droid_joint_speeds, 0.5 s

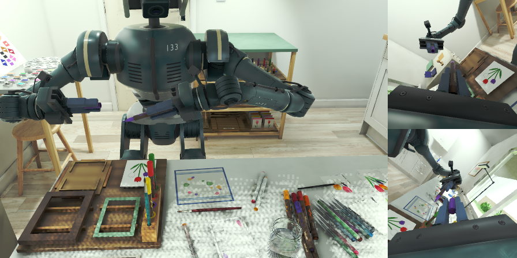R joints 25 57 -17 117 -37 58 -119, 383 -135 296, 0 100 2, 57 -2 82, 15. L joints 60 49 -55 120 120 -49 79, 370 12 264, -8 -94 -33, -46 33 -82, 13. Torso joints 308. Base. Camera 1084 92 601, -88 4 -48, 4 100 0

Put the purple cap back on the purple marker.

[0.11, -0.09, -0.14, 0.05, -0.14, -0.12, 0.09, 1.00, -0.41, 0.03, 0.29, -0.01, 0.46, 0.30, -0.36, 1.00, 0.001, 0.000, 0.000, 0.000]
